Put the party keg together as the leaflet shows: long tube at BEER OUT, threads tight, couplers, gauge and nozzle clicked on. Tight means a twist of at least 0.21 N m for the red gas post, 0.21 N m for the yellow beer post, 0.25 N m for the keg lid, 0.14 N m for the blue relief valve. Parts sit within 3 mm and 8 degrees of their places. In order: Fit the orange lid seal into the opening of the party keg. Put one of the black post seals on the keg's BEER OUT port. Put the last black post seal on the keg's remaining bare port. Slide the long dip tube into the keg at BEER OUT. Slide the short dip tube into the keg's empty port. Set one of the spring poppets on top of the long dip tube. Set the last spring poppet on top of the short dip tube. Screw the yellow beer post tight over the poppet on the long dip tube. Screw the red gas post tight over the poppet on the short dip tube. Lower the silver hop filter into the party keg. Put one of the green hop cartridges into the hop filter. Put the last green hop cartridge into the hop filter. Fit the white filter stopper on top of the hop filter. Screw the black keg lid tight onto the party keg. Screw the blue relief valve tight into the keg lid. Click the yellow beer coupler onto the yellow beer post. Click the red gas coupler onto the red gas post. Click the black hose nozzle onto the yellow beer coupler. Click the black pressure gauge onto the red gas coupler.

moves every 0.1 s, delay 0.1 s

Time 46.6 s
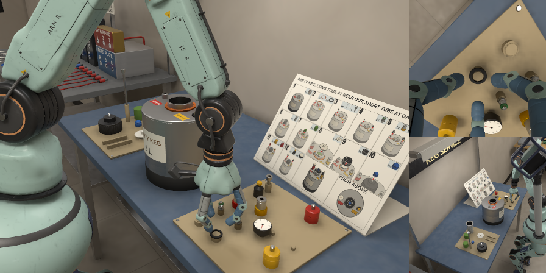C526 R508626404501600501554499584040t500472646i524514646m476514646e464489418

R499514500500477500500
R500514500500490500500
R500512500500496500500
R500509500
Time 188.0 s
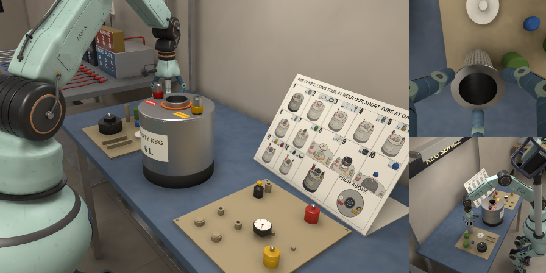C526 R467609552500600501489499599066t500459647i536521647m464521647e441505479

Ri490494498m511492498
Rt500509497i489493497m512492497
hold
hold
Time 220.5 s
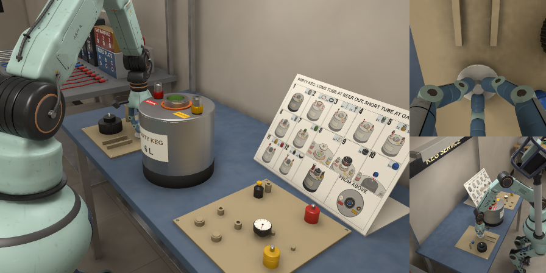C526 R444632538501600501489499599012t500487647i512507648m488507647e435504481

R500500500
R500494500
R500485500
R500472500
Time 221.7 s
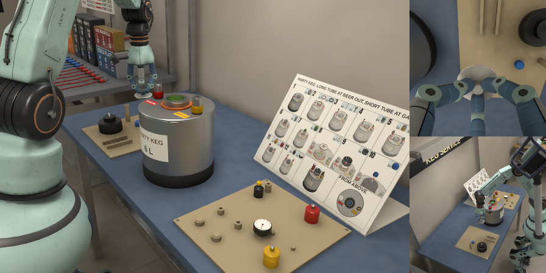C526 R449590531500600501485499599012t500487647i512507647m488507647e431485459

R517459476499497500500
R520460472499497500500
R522464469500496500500
R523469466500496500500
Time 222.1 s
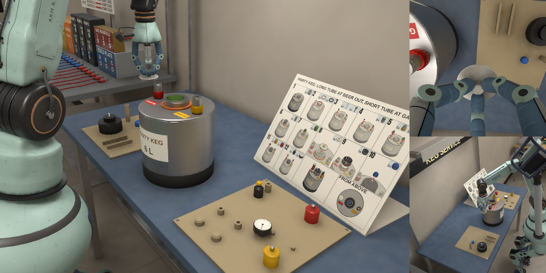C526 R457572519500600501480499598012t500487647i512507647m488507647e429478445

R524473464499497500500
R526479461499498499500
R527485459499498499500
R528492458499498500500
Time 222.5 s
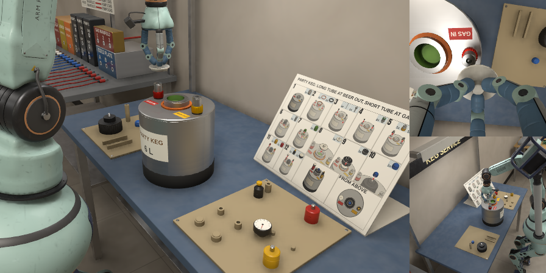C526 R468561503501600502476499597012t500487647i512507647m488507647e425474431

R528501458499498500500
R523512466
R517520476
R509521487
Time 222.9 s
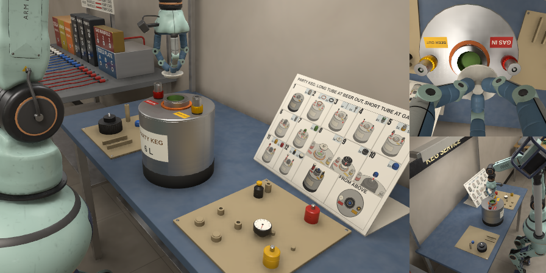C526 R478563487500600501474499596012t500487647i512507647m488507647e422473426

R503517495
R501509499
hold
R500501500
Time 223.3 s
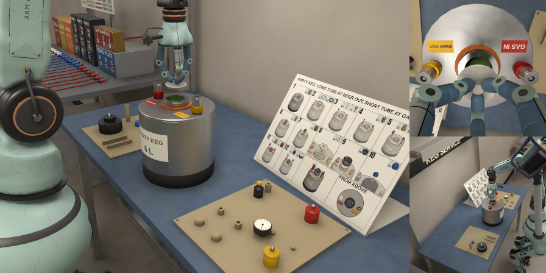C526 R480569484500600501474499596012t500487647i512507647m488507647e423473427

hold
R499501500
R499506500
R498512500
R498516500
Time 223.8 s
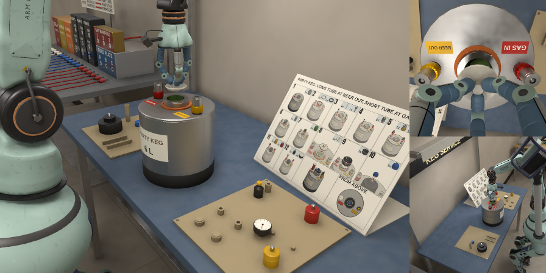C526 R480571484501600500474500596012t500487647i512507647m488507647e424473427

R499516500
R499513499
R500509500
R501505500
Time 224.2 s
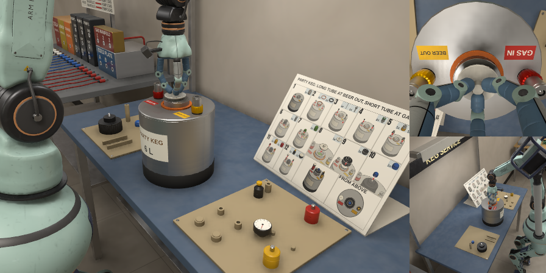C526 R479577484501600501474500596012t500487647i512507647m488507647e425474429

R502502500
R502500500
R502500500
R501501500
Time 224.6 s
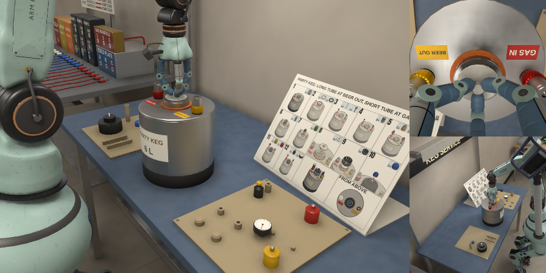C526 R480578484501600501474500596012t500487647i512507647m488507647e426474429

R499502500
R499502500
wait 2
Rt500499500i500499500m501500500
R500500500t500500501i499500500m500500501
R500499500t500498500i502501500m498501500
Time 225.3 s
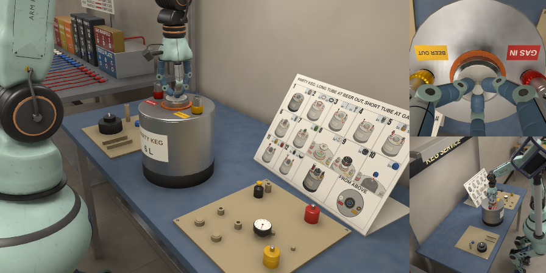C526 R480579484501600501474500596013t500486647i512507647m487507647e426474430

Rt500496500i503502500m497502500
R500499500t500490499i509505499m491505499
R500497500t500480499i518510499m482510499
R500492500t500483500i516509500
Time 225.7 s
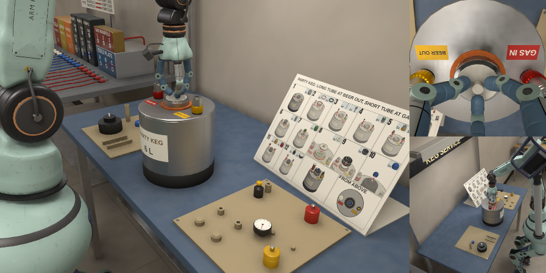C526 R480578484501600501474500596026t500479647i518510647m482510647e426474429

R499485501m490506500
R495477505
R488471512
R478477522500499500500
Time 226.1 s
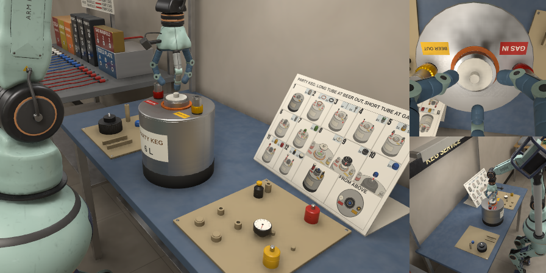C526 R478570486501600501474500597055t500464647i531518647m469517647e424474427

R469487531
R464499537500498501500
R462508538500496501500
R462515538500495500500
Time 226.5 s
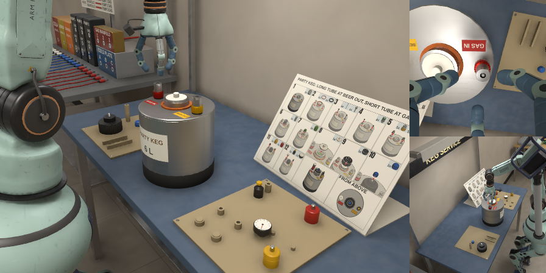C526 R464566499501600500471500596055t500464647i531518647m469518647e423473427

R463518537501495500500
R463521537501495501500
R464524536501494501500
R465526535501494501500
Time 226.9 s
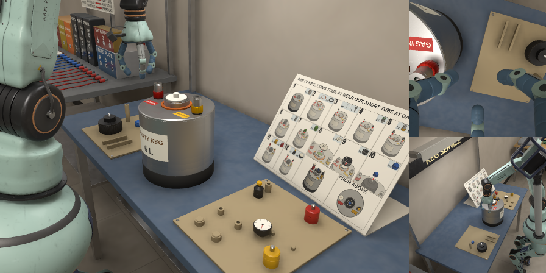C526 R448574515501600500464500593055t500464647i531518647m469518647e426476437

R466526534501494501500
R466529534500493501500
R466530533500494500500
R467532533501495500500
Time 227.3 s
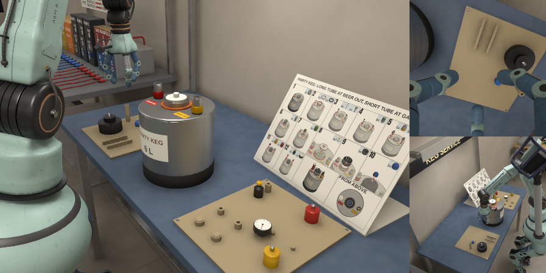C526 R433585530501600500455501589055t500464647i531518647m469518647e426481452

R468533532501495501500
R470535531501495501500
R471538529501496500500
R475539525
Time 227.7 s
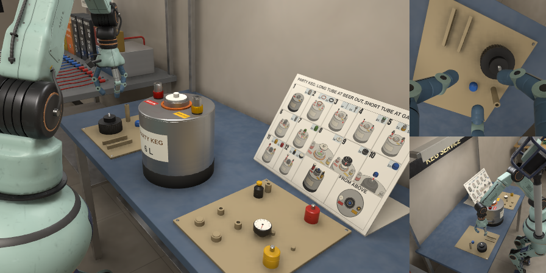C526 R419600544501600500449501586055t500464647i531518647m469518647e422489469

R480539520501499501500
R489530511
R496521504
R500510501
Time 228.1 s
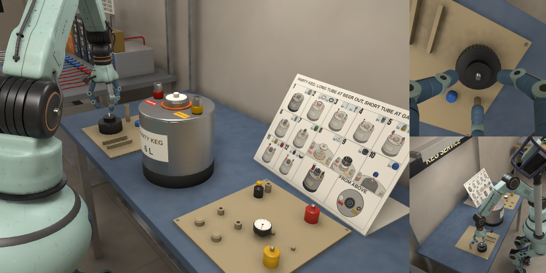C526 R411614551500600500448500585055t500464647i531518647m469518647e418499481

hold
R500501499
hold
R500501500
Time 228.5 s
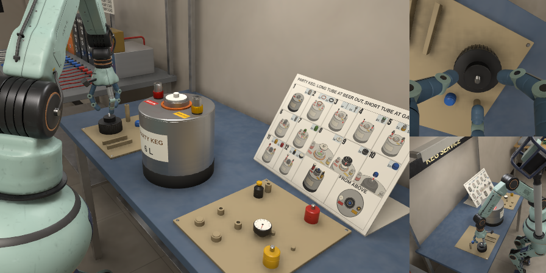C526 R411616551500600501448500585055t500464647i531518647m469518647e418500482

R500505500
R500511499
R500515499
R500515499
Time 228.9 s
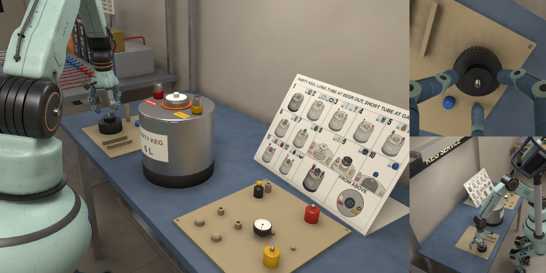C526 R411619551500600501448500585055t500464647i531518647m469518647e418501483

R500514500
R500510500
hold
hold
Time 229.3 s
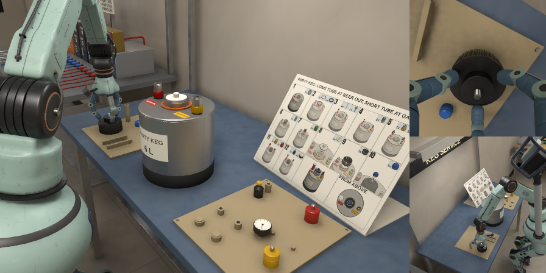C526 R411624551500600500448500585055t500464647i531518647m469518647e418504486

hold
Rt500506500i495497500m505497500
hold
Rt500506500
Rt500506500i495497500m505497500
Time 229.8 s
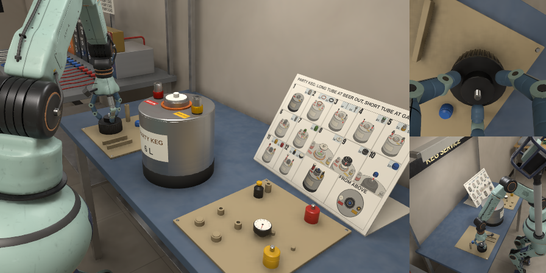C526 R411624551500600501448500585048t500469647i528516647m472516647e418504486

Rt500506500i495497500m505497500
Rt500506500m505497500
Rt500502499i499499499m502499499
R500501500t500514494i483490492m518490491
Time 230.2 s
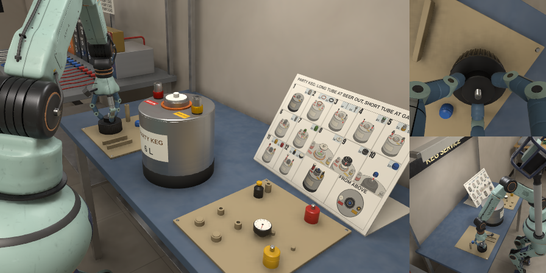C526 R411624551500600501448500585040t500473648i524514647m475514648e418504486

Rt500527486i468482480m533481479
Rt500535479i460477469m541476468
Rt500531482i463479473m538477472
Rt500525487i469482480m531481479
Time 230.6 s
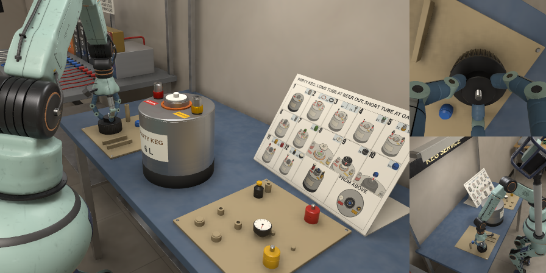C526 R411625551500600501448500585035t500476646i523513646m477514646e418504486

Rt500523488i470483482m530481481
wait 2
R500493500
R501485500
R503472498
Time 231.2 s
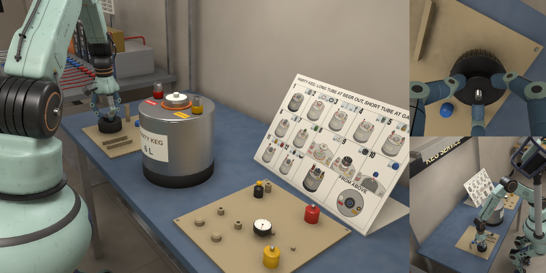C526 R411623551500600501448500585036t500475646i523513646m477514646e418503485

R505461495t500525487i469482480m532480479
R509455491500497500500t500528485i465480476m535478475
R514453487500495500500t500531482i462478472m538477471
R518454482500491500500t500532481i461477470m539476469
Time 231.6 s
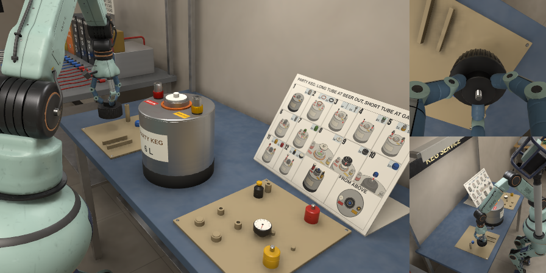C526 R414606548500600501445499584036t500476646i523513646m477514646e419495477

R521457479499487500500
R523459478499484500500
R525461476499481500500
R526463475499478500500
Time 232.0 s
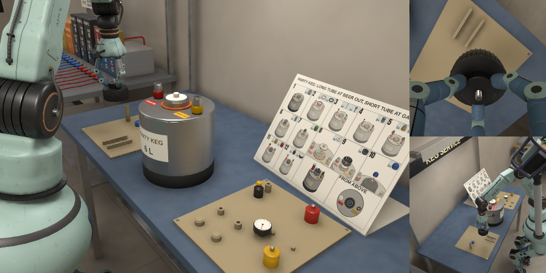C526 R424587539500600501429499571035t500476646i522513646m477514646e423485462

R527465473500476499500
R528467472500474499500
R529468472499473500500
R531470471499473500500
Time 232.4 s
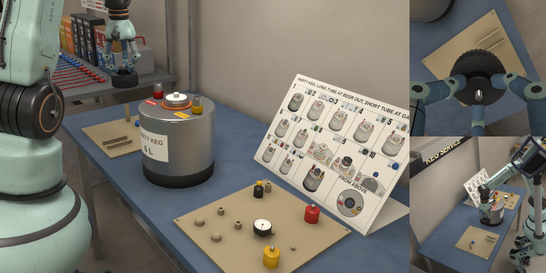C526 R436572526500600502408500540035t500476646i522513646m477514646e425478447

R532471470499473500500
R532473469499473499500
R533474468500474499500
R534477467500475500500
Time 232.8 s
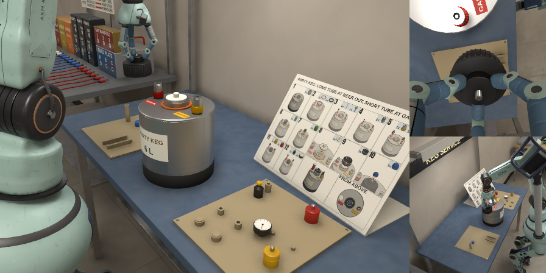C526 R450559513500600501400500500035t500476646i522513646m477514646e424475434

R534479467499477500500
R535482467499480499500
R536485467499483499500
R536491466499487499500
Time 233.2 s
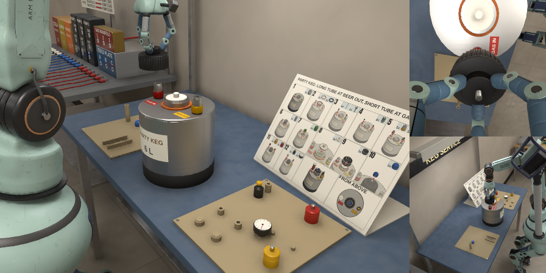C526 R465550499500600501405500468035t500476646i522513646m477514646e422473425

R535498466499490499500
R528509474500494499500
R519518482500497499500
R510520491
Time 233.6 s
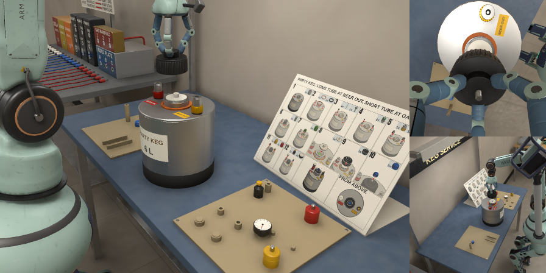C526 R479551486500600502410501456035t500476646i522513646m477514646e420472423

R503515497
R500509500
hold
R500500500
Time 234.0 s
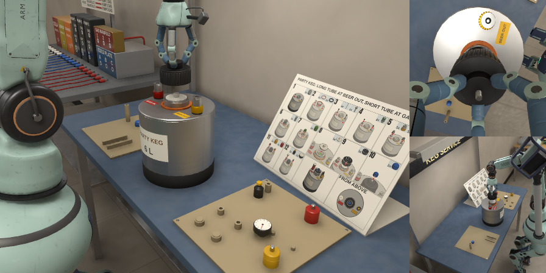C526 R480557485501600501410501456035t500476646i522513646m477514646e421473424

hold
R500501500
R500506499
R501513499499500501500
R501518499
R501521499499500500500
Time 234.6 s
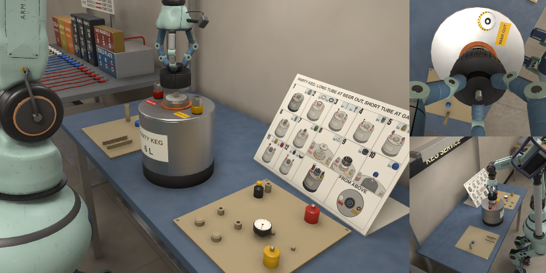C526 R480560484500600500410500456035t500476646i522513646m477514646e421473425

R500519498
R500516499
R500512500
R500509500
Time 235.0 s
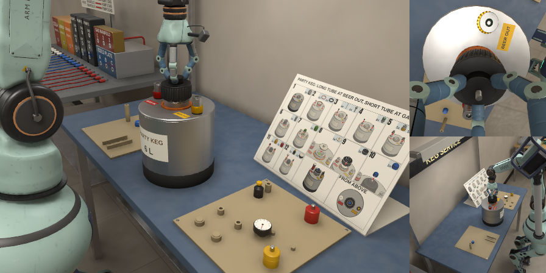C526 R481568484500600499410500456035t500476646i522513646m477514646e424473427

hold
R499505501
hold
hold
R499502501t500531483i460478470m538475471
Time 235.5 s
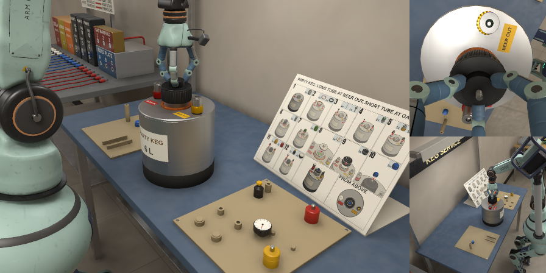C526 R481570484500600500410500456035t500476645i523513646m478514645e424473427

R499499501
R499497501
R499497501
R499498501
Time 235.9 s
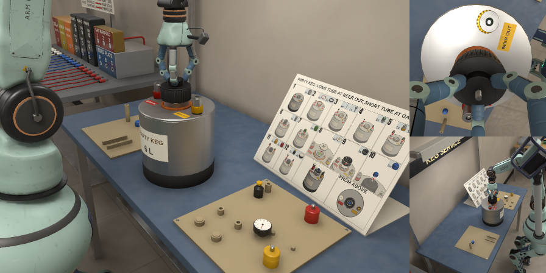C526 R480569484500600499410500456035t500476646i523513646m477513646e424473427

hold
R500501501
R500502501
R500502500
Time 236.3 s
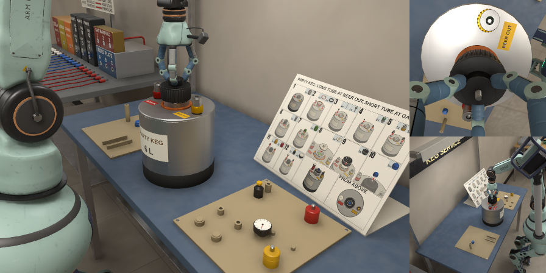C526 R480569484500600499410500456035t500476646i523513646m477513646e424473427

R500502500
R500501499
R501500499
hold
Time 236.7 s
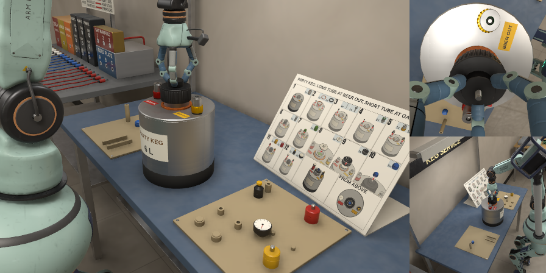C526 R480570484500600499410500456035t500476646i523513646m477513646e424474427

R501500499
hold
R500501500
R500503500
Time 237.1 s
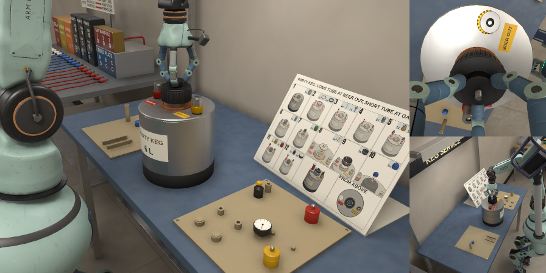C526 R481570484500600499410500456035t500476646i522513646m477513646e424474427

R500503500
R500503500
hold
hold
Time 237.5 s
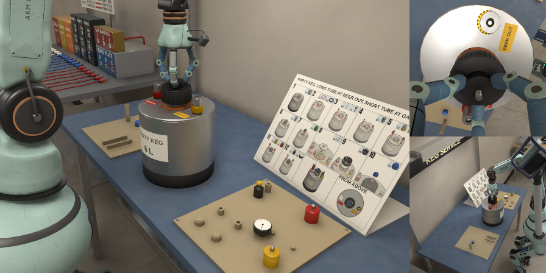C526 R481570484500600500410500456035t500476646i522513646m477513646e424474427

hold
R500500498500523500500
R500500498500546501500
R500500498500554501500
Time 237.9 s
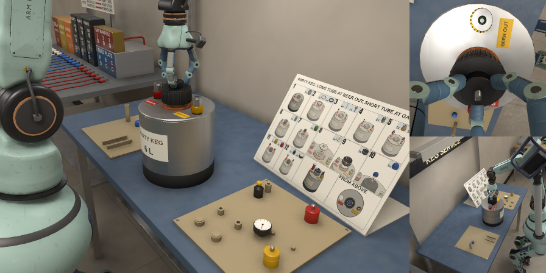C526 R480571484500600500402500478035t500475646i522513646m476513646e424474428

R499500498499554500500
R499500498499554500500
R499500498500554501500t500532482m540477469
R499500498500555501500
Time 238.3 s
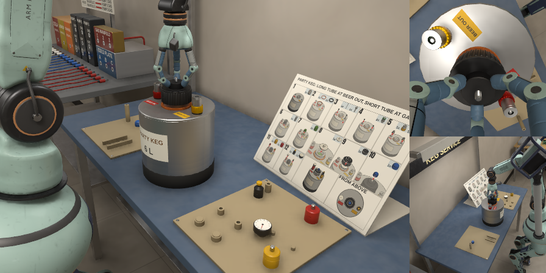C526 R480571484499600501417499556035t500476646i521514646m476513646e424474428

R499500498500555500500
R499500498500556500500
R499500498500555501500
R499500498500555501500
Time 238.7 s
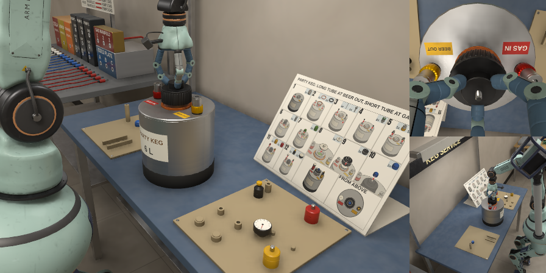C526 R480571484500600502485498599035t500476646i522514646m477514646e423473427

R499500499499554501500i462476469
R499500499500555501500
R499500499500556500500
R499500499500554500500
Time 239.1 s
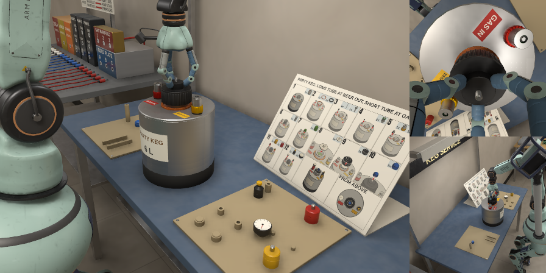C526 R480571484501600502562498578035t500476646i522513646m477514646e423473427

R499500499500554501500
R499500499500554501500
R499500499500554500500
R499500499500555500500
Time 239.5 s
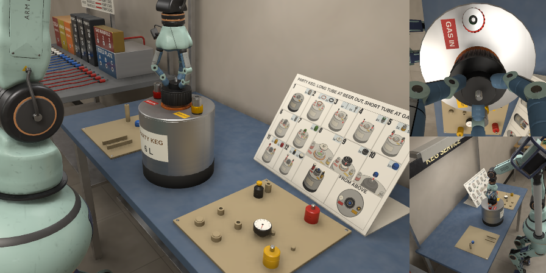C526 R480571484501600502600499508035t500476646i523513646m477514646e423473427

R500500499500555500500
R500500499500556500500
R500500499500555500500
R500500499500554500500i460478469
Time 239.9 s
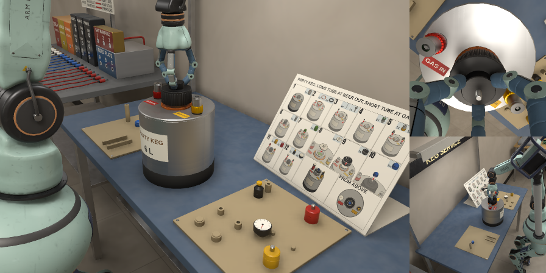C526 R480571484502600501574499433035t500476646i523513646m478514646e423473427

R500500499500555500500
R501500499500555500500
R501500499499555501500
R501500498499555501500
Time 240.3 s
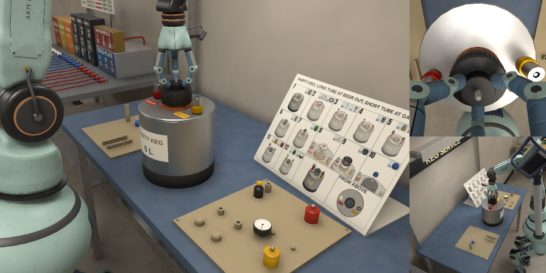C526 R480571485502600500501500400035t500475646i523513646m477513646e424474427

R501500498500551500500
R500500498500532499500
R500500498500512500500
hold
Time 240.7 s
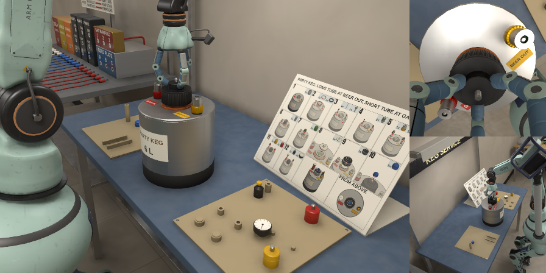C526 R480571484501600500445500416035t500475646i522513646m477513646e424474428

hold
Rt500525488i468482479m532481480
Rt500509497i488493495m512493495
Rt500499500i501500500m499500500
Rt500497500i502502500m498502500
Rt500496500i504503500m497503500
Rt500494500i506504500m495504500
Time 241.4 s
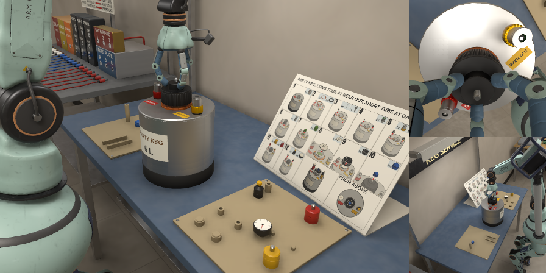C526 R480571484501600500445500417041t500471646i524514646m474514646e424474428

Rt500493500
Rt500496500m497502500
R500500501500496500500t500499500
R500500500500475500500
